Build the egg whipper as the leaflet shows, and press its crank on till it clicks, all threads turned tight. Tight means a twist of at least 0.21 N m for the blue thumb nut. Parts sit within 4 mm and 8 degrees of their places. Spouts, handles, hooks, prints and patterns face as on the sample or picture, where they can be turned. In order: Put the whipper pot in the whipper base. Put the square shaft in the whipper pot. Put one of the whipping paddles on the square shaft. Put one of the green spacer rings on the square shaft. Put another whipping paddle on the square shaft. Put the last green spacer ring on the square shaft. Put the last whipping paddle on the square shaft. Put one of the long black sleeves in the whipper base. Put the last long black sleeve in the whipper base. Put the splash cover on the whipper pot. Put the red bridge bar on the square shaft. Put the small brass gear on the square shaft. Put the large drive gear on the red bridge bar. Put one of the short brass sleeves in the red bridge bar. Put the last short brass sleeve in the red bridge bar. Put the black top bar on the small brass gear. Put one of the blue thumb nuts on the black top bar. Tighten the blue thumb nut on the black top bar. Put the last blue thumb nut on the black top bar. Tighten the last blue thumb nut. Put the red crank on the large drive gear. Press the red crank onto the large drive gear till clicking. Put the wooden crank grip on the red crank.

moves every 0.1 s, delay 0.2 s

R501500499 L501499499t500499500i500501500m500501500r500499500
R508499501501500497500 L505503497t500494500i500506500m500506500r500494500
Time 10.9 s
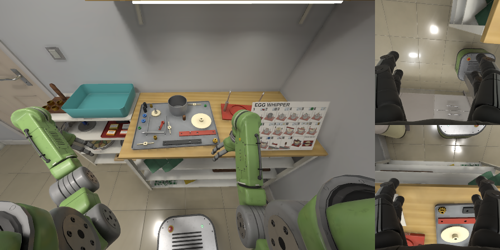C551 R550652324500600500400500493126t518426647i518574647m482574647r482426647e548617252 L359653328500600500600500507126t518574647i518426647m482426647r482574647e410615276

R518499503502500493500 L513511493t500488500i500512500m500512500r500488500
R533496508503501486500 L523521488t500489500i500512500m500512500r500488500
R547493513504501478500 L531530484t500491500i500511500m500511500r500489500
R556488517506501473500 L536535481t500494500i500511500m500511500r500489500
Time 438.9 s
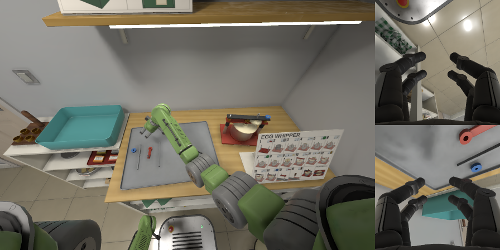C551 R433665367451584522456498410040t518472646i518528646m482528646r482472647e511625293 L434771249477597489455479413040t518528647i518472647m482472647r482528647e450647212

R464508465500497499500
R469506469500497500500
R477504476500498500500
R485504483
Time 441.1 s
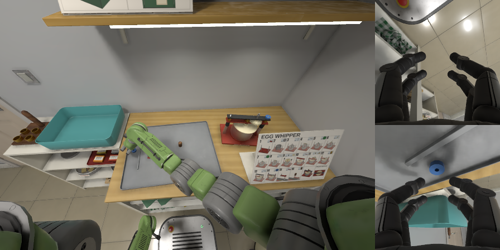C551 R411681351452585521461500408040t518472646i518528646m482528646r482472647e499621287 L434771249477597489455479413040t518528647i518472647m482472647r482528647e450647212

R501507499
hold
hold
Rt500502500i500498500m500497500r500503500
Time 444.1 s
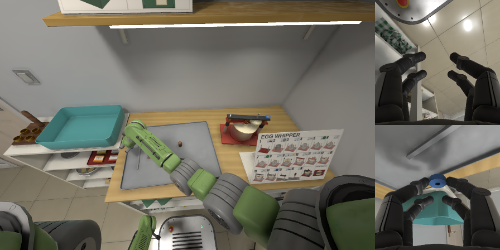C551 R410673351451585521461500408026t518480646i518522647m482516645r482485645e499621287 L434771249477597489455479413040t518528647i518472647m482472647r482528647e450647212

R523493504500499500500
R537489507
R547486510500498500500
R553485511
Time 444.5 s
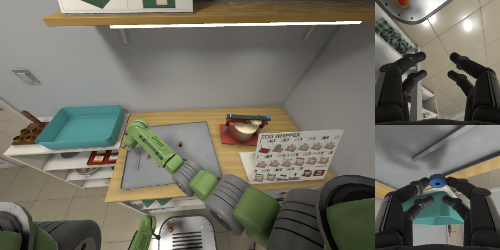C551 R416671352451585521462500408026t518480646i518522647m482517645r482485645e505625287 L434771249477597489455479413040t518528647i518472647m482472647r482528647e450647212

R554484512499498500500t500505499i500492498m500498500r500501500
R554484512499498500500i500491497
R554484511500497500500t500506498i500490497m500497499r500503499
R554484511500496500500t500507498m500497499
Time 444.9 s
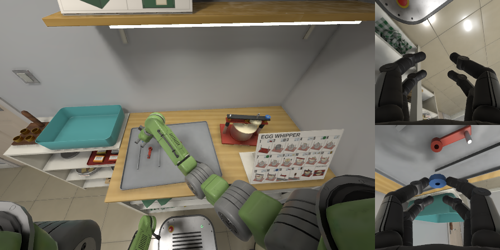C551 R437665357450585519464500407026t518480647i518521647m482516645r482485645e516631287 L434771249477597489455479413040t518528647i518472647m482472647r482528647e450647212

R554484512500496499500
R554484512499496499500
R554484512499496499500
R554484512500495500500e521499511
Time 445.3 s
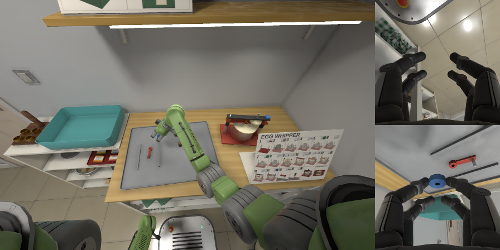C551 R459658362450585517468500405025t518480647i518521646m482513644r482487644e526633288 L434771249477597489455479413040t518528647i518472647m482472647r482528647e450647212

R554484512500495500500e521498512
R554485512499494500500e521494514
R554484512499494500500e521490515
R555484512500495499500e522489516
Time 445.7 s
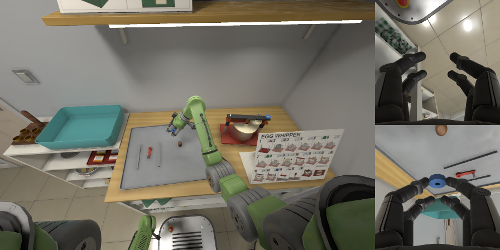C551 R481651367449585513475500403025t518480647i518521646m482513644r482487644e534631293 L434770249477597489455479413040t518528647i518472647m482472647r482528647e450647211

R554484512500495499500e522489516
R553484511500495500500
R553484511500496500500t500506498i500492497m500501500r500499500
R553484511500496500500t500504499i500494499m500503501r500497501
